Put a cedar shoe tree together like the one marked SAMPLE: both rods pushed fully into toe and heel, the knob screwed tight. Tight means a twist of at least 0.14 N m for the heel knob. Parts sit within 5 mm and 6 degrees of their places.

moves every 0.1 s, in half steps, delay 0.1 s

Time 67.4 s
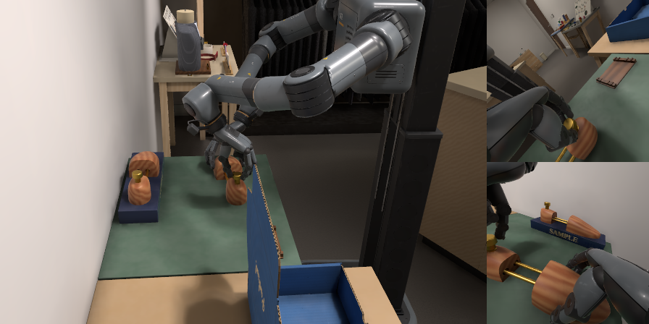C528 R489672567508591459401501484077t517500624i528593625m506594625r483592621e528596673 L496657524500600500401500513021t517471623i525433624m506433624r486457556e533581477

Ri501480500r497495501 L501500498500400500500i500496500m500498500e541490460
Ri501480500m499489499r497495501 L501500498500396500500t500503500i500498500r500501502
Ri501481500m499489499r497496500 L502500499502396501500t500502500i500501500r500501505
Ri501480500m499489499r497496500 L502500499502396501500t500502500i500501500m500499500r500501505
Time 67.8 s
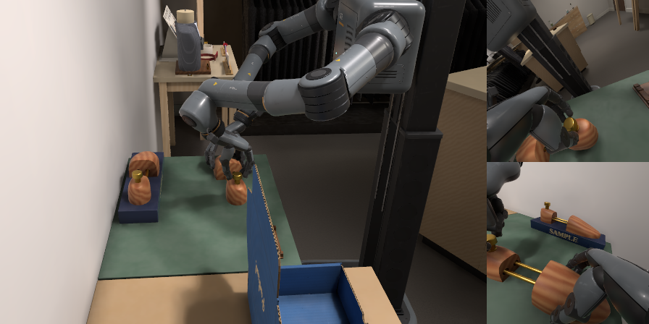C528 R489672567508591459401501484077t517500624i528593625m506594625r483592622e528596673 L496657525500600499416500446028t517475623i526429625m506430624r486457557e541580469

Ri501480500m499489499r497496500 L500498500500396500500r500501505e568466453
Ri501480500m499489499r497495500 L500500500499396502500r500501505
Ri501480500m499489499r497495500 L502500501501398502500r500501504
Ri501480500m499489499r497495500 L502500499501402502500r500501503
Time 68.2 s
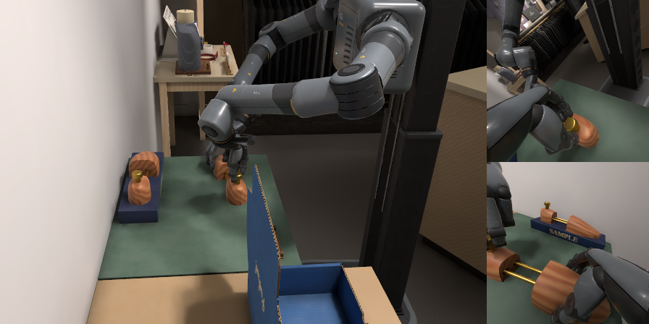C528 R489672567508591459401501484076t517500624i528593625m506594625r483592621e528596673 L496657524501600499479499402030t517476623i526430625m506430624r487459563e556574459

Rt503535497i501480500r497495500 L500500500499412502500
Ri501480500m499489499r497495500 L501500502501424502500
Ri501480500m499489499r497495501 L503500505501432502500e547506489
Ri501480500r497495501 L505500506502432501500e557542492
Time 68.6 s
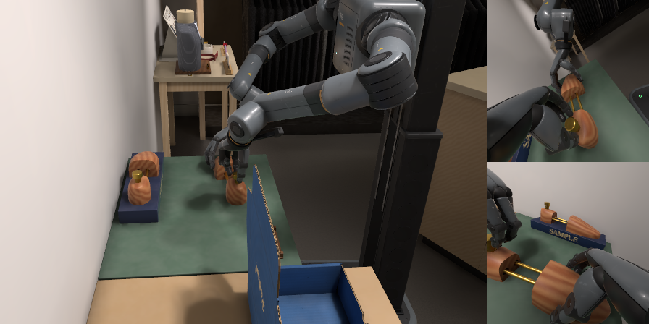C528 R489672567508591459401501484076t517500624i528593625m506594625r483592621e528596673 L496657524501600499544498410030t517477623i526430625m506430624r487460566e567567455

Ri501481500r497495501 L503500505501430502500e563572498
Ri501481500r497496500 L501500502499428502500
Ri501480500r497496500 L500500500499418502500
Ri501480500m499489499r497496500 L498498501499404504500
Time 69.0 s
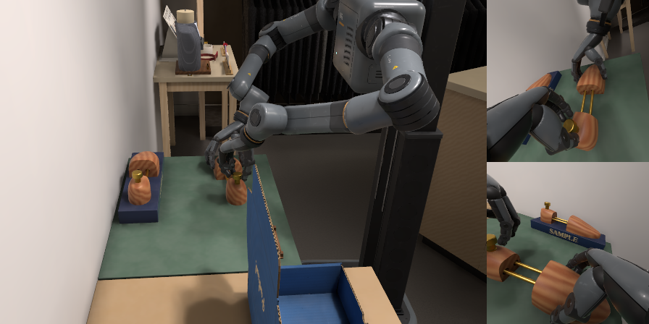C528 R489672567508591459401501484076t517501624i528593625m506594624r483592621e528596673 L497657525502600500582499443030t517477623i526430625m506430624r487460566e579580454

Ri501480500r497495500 L498498501497396503500
Ri501480500r497495500 L498498499498394501500
Ri501480500m499489499r497495500 L498500499498396501500
Ri501480500m499489499r497495500 L499500502498398501500e468600586
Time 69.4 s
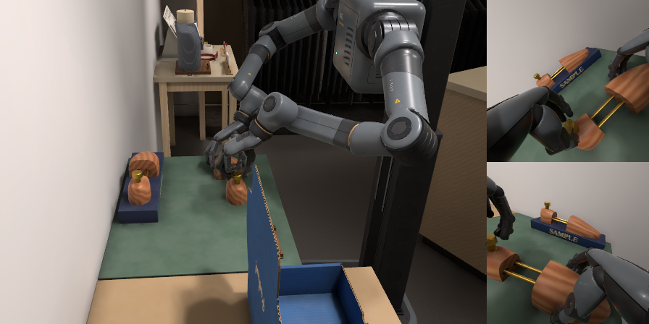C528 R489672567508591459401501484076t517500624i528593625m506594624r483592621e528596673 L496657525501600501599499514030t517477623i526430625m506430624r487460566e584604464

Ri501480500r497495500 L501498504498430501500
Ri501481500r497495501 L501498502498472499500
Ri501481500m499490499r497495501
Ri501481500r497495500 L501500498498500499500
